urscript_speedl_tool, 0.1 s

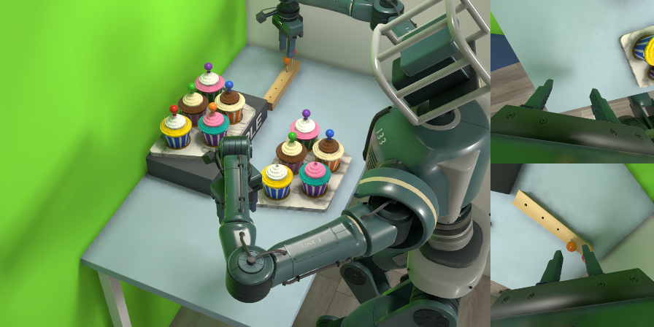R 109 1262 1720, 0 100 -1, -46 1 89, 37. L -37 1214 1016, 0 100 -1, 82 0 57, 71. Base. Camera 1381, -1 72 70, 100 2 0

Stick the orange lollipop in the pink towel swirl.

speedl(in_tool([-0.001, 0.001, 0.061, 0.00, 0.00, 0.00]), a=5) # right
rq_move(168) # right
speedl(in_tool([0.000, 0.000, 0.000, 0.00, 0.00, 0.00]), a=5) # left
rq_move(90) # left
set_base([0.000, 0.000, 0.00])
